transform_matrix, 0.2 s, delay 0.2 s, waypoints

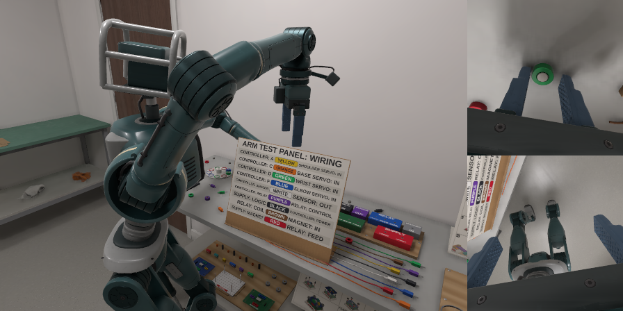R 393 -137 485, 0 0 -100, 0 -100 0, 110. L 404 352 19, -10 -13 -99, 77 -64 0, 35. Base. Camera 229 -815 701, 3 93 -37, 100 -4 0
right matrix: 1.000 0.000 0.001 0.393 0.000 -1.000 -0.001 -0.137 0.001 0.001 -1.000 0.485; gripper: 0.110
left matrix: 0.634 0.767 -0.103 0.404 0.756 -0.642 -0.128 0.352 -0.164 0.003 -0.986 0.019; gripper: 0.035
base: 0.000 0.000 0.000

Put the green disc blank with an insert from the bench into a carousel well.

left matrix: 0.634 0.767 -0.101 0.404 0.756 -0.642 -0.129 0.352 -0.164 0.006 -0.986 0.018; gripper: 0.000
